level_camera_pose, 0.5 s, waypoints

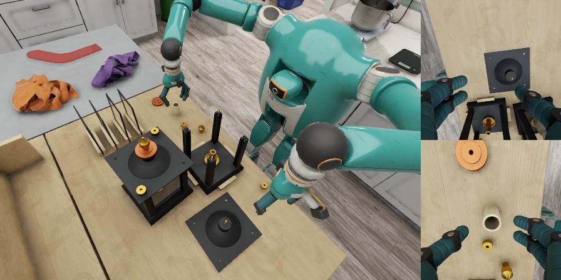R -106 681 712, 0 100 0, 79 0 62, 60, tips 0 -39 146, 12 38 147, -12 39 147. L 187 503 196, 0 100 0, -89 0 -45, 64, tips 0 42 146, 12 -40 147, -12 -40 147. Base. Camera 770, 5 80 59, 100 -7 0
R474670428500600500579500562060t500500500i500500500m500500500 L547626299500600500411500455064t500500500i500500500m500500500 B500500500

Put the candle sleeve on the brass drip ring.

R474677428500600499579501562047t500508500i500492500m500492500 L547626299500600500411500455065
